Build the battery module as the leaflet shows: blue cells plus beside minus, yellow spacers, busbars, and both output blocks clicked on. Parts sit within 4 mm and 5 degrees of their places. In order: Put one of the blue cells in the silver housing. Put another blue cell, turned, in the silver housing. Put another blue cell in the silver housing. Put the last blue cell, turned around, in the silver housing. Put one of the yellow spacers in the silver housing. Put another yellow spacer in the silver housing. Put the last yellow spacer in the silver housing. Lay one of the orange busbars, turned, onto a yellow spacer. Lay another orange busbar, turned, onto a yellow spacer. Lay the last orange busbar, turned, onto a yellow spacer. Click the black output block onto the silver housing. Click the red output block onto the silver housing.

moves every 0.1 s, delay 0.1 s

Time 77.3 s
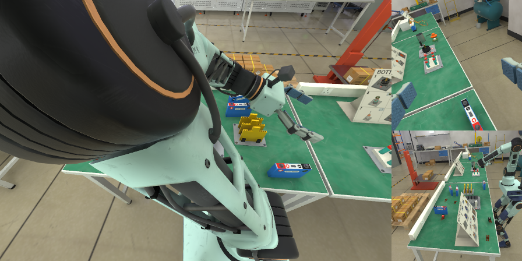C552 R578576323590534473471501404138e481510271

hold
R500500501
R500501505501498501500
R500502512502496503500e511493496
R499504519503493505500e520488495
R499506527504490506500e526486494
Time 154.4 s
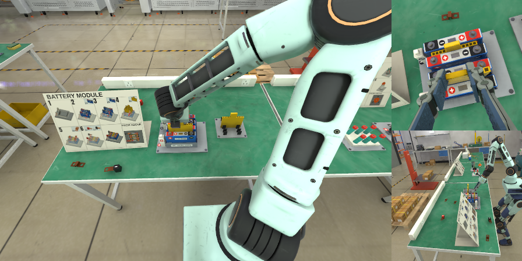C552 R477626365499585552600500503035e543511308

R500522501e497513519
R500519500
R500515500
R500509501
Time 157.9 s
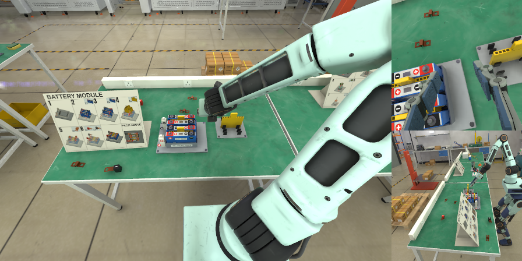C552 R515625378497578563600501504060e564510290

R553503518505501500500e536516490
R551505517505501500500e538520491
R544507515505500499500e535522494
R534509512504500499500e530522497
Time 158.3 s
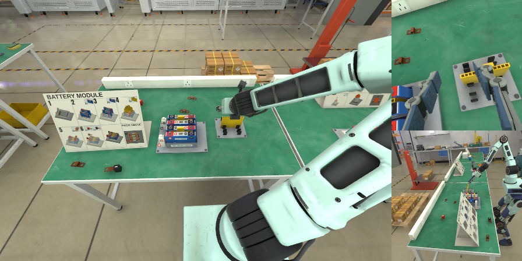C552 R537626386497573569600501504060e579517286

R521509508502501500500e522518500
R511508504e514513502
R505505501e507507502
Re502502501
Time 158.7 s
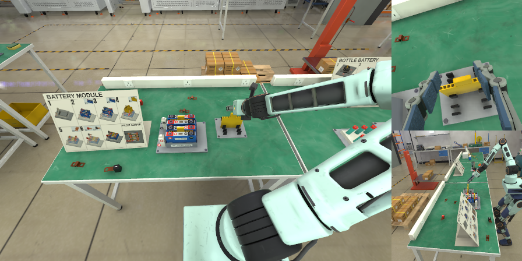C552 R545630389497571570600501503060e586523286

hold
hold
R499503500
R499506501
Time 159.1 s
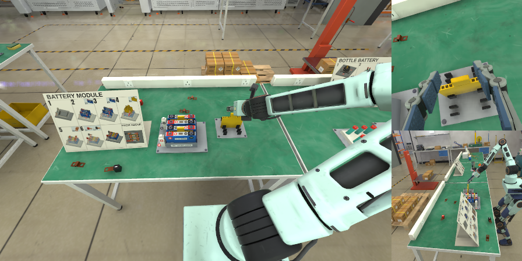C552 R545630389497571571600501503060e586523286

R500510501
R501514502501500499500
R500516502
R499515502
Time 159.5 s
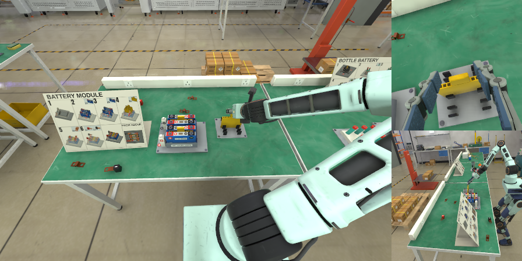C552 R545636390498570571600500503060e591530290

R500511501
R500507501
R500503500
hold
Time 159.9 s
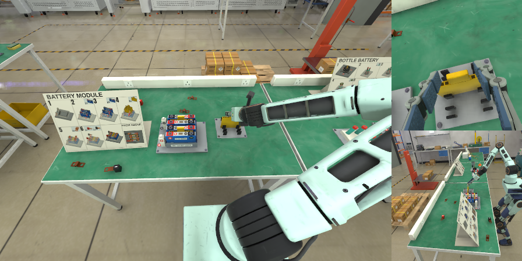C552 R545639390498570571600500503060e593533292

hold
R500500500500501500466
hold
hold
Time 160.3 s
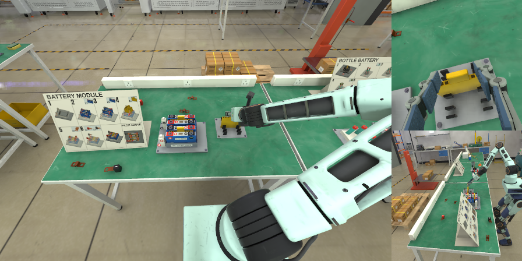C552 R545640390498570571600500502060e593534292

hold
hold
hold
hold
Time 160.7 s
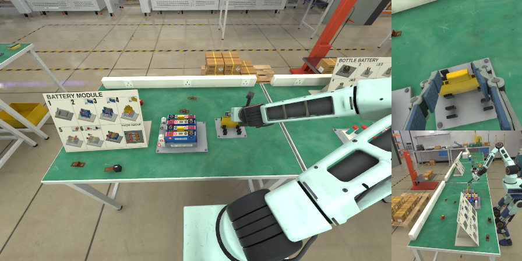C552 R545640390499570571600500502045e593534293

hold
hold
hold
hold
